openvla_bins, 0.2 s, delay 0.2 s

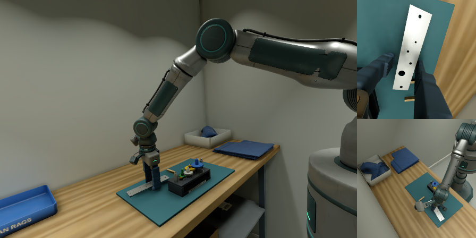R -123 261 738, 1 95 32, -59 -25 77, 50. Base. Camera 370, -8 -99 -13

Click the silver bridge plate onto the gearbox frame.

128 128 127 128 128 128 29 128 128 128
